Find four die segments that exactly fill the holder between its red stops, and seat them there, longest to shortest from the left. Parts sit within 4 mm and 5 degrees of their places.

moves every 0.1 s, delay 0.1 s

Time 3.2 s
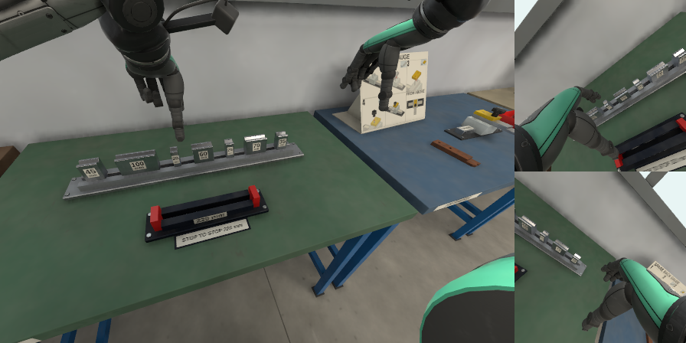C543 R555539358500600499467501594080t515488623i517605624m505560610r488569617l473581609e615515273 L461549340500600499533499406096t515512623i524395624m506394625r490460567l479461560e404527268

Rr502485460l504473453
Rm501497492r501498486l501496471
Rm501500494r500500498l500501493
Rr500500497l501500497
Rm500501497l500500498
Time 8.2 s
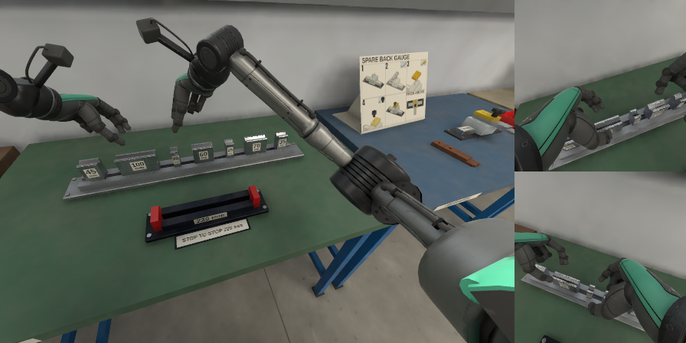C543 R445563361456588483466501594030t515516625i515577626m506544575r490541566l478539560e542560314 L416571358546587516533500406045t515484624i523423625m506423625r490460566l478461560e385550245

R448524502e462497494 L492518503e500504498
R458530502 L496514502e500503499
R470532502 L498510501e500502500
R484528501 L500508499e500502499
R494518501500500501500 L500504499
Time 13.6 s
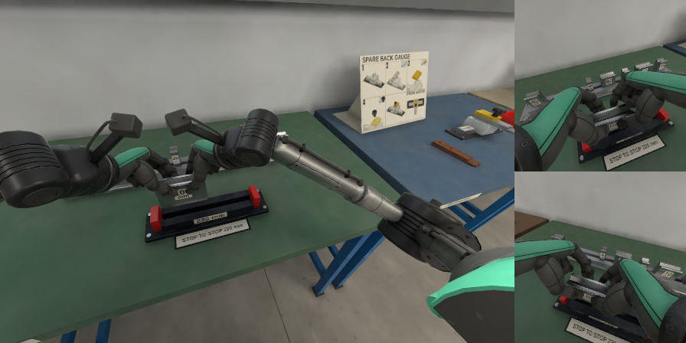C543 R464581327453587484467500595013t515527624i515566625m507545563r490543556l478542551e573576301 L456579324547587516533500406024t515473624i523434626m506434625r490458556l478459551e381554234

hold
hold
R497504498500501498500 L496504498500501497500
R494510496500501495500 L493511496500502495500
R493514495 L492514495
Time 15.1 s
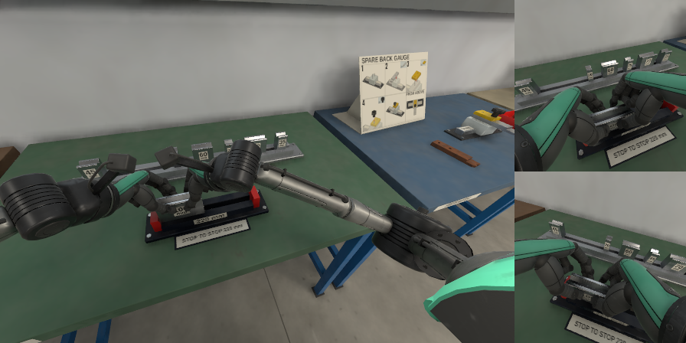C543 R461593326457589485468501595013t514527624i515566625m507545563r490543556l478542551e570580300 L453592323551585516532499405024t515473624i523434626m506434625r490458556l478459551e379558228

R499502498t504524492i504477492 L499501498500500499500t503477492i499513496m500512495
R499501498t501508498i501492498 L499500498t501492498i500504499m500504499
R499500498t500499500i500501500 Lt500501500i500499500m500499500
Ri500501500 L500499499i499499500
R499499499t500498500i500501500 L500498499t499502500i499499500m500499500
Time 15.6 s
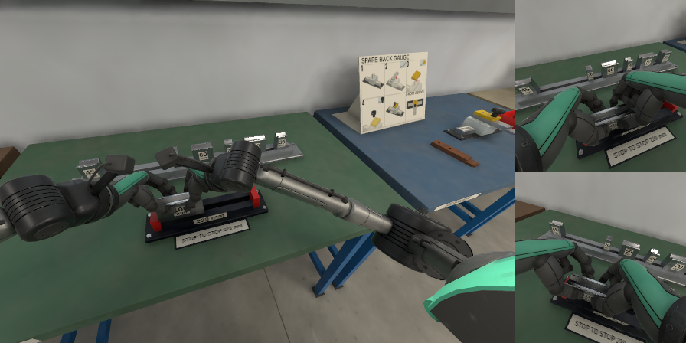C543 R461593326457589485468501595016t514526624i515568626m507545563r490543556l478542551e570580300 L453592323552584516532499405027t516474624i524432626m506432625r490458556l478459551e379558227

R500497499t500498500i500501500 L500496499t500502500i500498500m500498500
R501488500t500494500i500505500m500499502r500499501l500499501 L500490499t500506500i500495500m500495500r500501501l500501501
R502479502t501491500i501511500m500499505r500497503 L500482502t500509500i500490500m500489500r500503503l501502503
R510470511i501509500m500498507r500498506l501498505 L501472512499500501500i500493500m500492500r500502506l500502505e502490517
R519468522i501504500m500499507l500499504 L504468525499500503500m500497500e507489531
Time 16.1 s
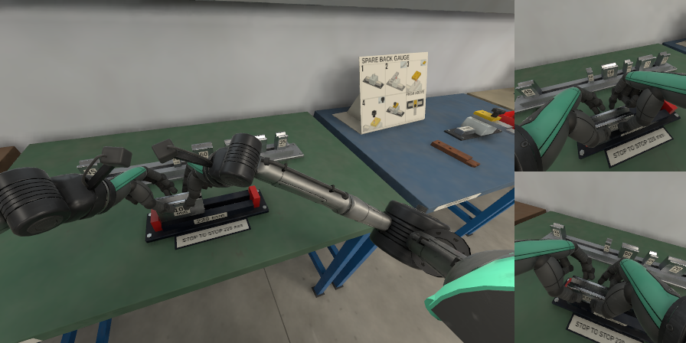C543 R461587327457589485468501595026t514519624i515576626m507544566r490541558l478541552e569578302 L453586324552584516532499405042t515481624i523424626m506424626r490460558l479460553e379556230

R530477535500500498500t500499500m500500506r500500503l500499503 L507477539497500509500r500500503e517491547
R536490542501500496500r500500502l500500502 L509490547496500514500r500500502l501500502e526492556
R539499545502500493500i499499500r500500502 L510498547495500517500r500500502
R539501546504500491500m500500501r500500502l501500502e518483502 L509501544495499518500r500500502l501500502
R538500546505500489500r500500502e514481503 L508501542495499519500r500500502l500500502
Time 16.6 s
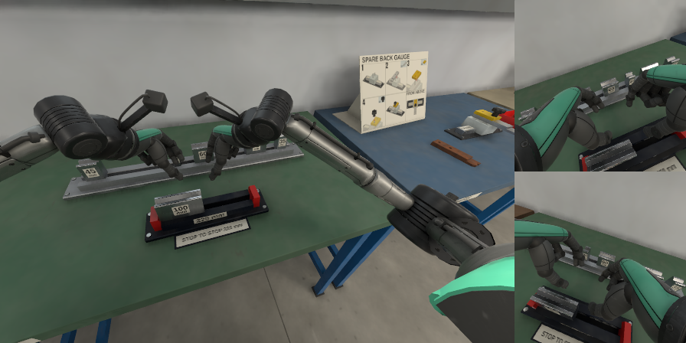C543 R478580345463592487468501595029t515516624i515577626m507544573r490540563l478540557e579569303 L456579343534593510531498405046t515484624i523422626m506423625r490460563l479461557e392550255

R538500545505500487500r500500502l500500502 L507502541495499519500r500500502
R538501544505500486500r500500502l500500502 L508502544496500518500r500500502
R538501545505500487500 L508503547496500517500
R538502545505500487500 L508502545497499513500
R538501545505500488500 L506502538499499508500
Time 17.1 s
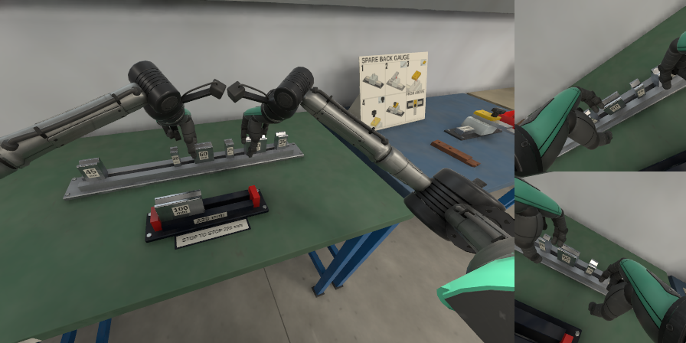C543 R498581369484599494468500595029t515516624i515577626m507543574r490540566l478539559e581562306 L458580366505600500532498405046t515484624i523422626m506423625r490460566l478461559e416542275

R537500544504500489500 L503502526501500504500
R537500544504500491500 L500501515
R534501540503500494500 L499501507
R530502535
R522501525
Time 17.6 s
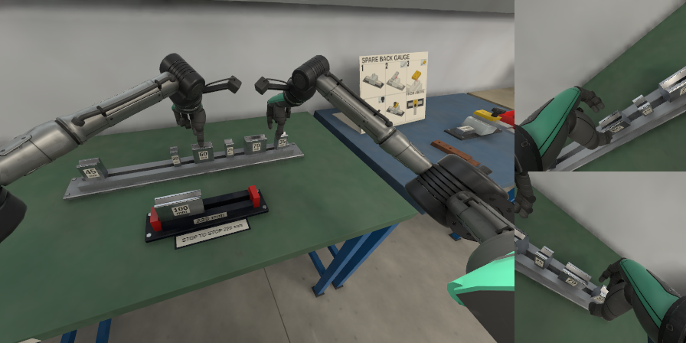C543 R517582391500600499467500594029t515516624i515577626m507543574r490540566l478539559e580558309 L460581376500600500532500405046t515484624i523422626m506423625r490460566l478461559e424541278

R513500515
R505499506
hold
hold
R500500500
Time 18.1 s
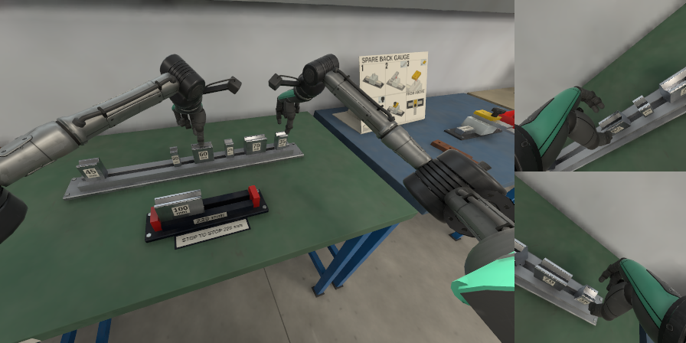C543 R522582397500600500467500594029t515516624i515577626m507543574r490540566l478539559e579557309 L460581376500600500532500405046t515484624i523422626m506423625r490460566l478461559e424541278

L501500500t500497500i501504500m500503500
L501505500t500495500i501506500m500505500
L501512500i500506500m500505500
L501520500t500496500i500507500m500505500
L501524501t500496500i500507500m500505500e502508500
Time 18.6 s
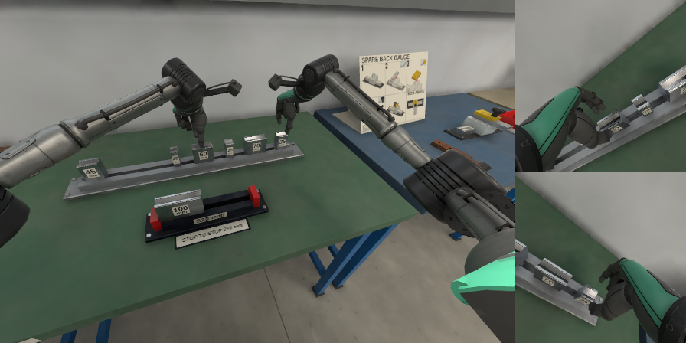C543 R522582397500600500467500595029t515516624i515577626m507543574r490540566l478539559e579557309 L460584376500600500532500405037t515480624i524428626m506428625r490460566l478461559e425543278

L501522500t500496500i500507499m500505500
L500516500t500496500i500507499m500505500
L500509499t500496500i500502500m500505500
Lt500501500i500501500m500506500
Lt501489498i499507498m500505498r500500499
